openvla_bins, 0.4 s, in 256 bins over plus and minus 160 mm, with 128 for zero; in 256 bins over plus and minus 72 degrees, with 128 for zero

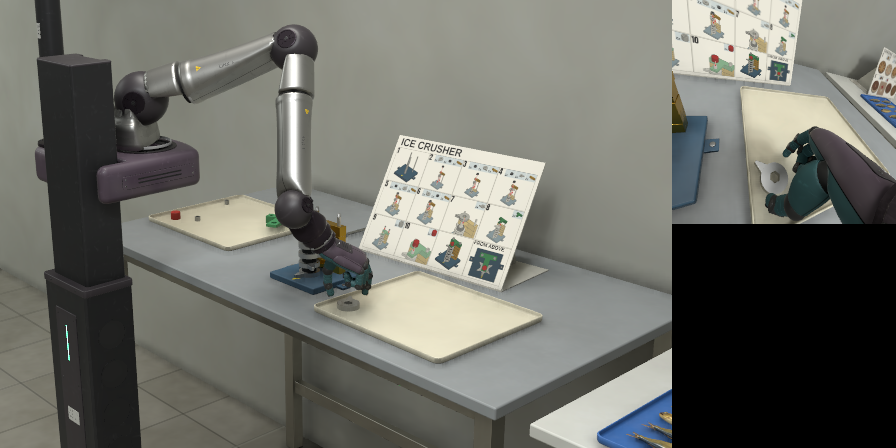R 25 138 2141, -2 86 52, 100 -2 8, 37, tips 15 11 124, 15 83 125, 6 43 74, -10 40 66, -22 39 60. Base. Camera 813, 0 -95 -30

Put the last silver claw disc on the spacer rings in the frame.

129 142 133 128 127 128 99 128 128 128 128 128 128 128 128 128 128 128 128 128 128 128 128 128 128
